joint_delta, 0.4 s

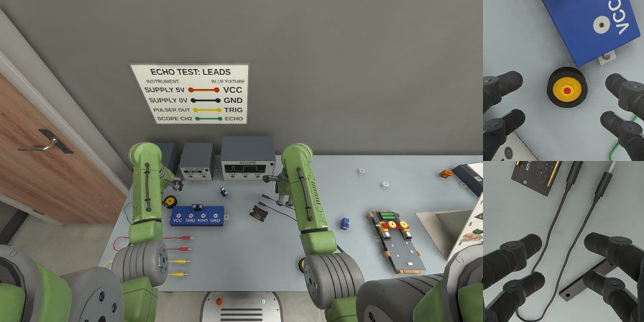R joints -5 -29 84 48 47 -129 55, 464 -164 913, 0 0 -100, 100 -6 0, 34, tips 19 -25 146, 18 25 147, -18 25 147, -18 -25 147. L joints 14 -18 73 48 46 -129 3, 483 297 898, 0 0 -100, -87 50 0, 67, tips 19 42 146, 18 -41 147, -18 -42 147, -18 42 147. Torso joints 758. Base. Head 0 52. Camera 109 0 1598, 62 0 -79, 0 -100 0

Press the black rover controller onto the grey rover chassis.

R466488506491485523582521t500489500i500510500m500510500r500490500 L500500499500500500500501t500500500i500500500m500500500r500500500 B500500500
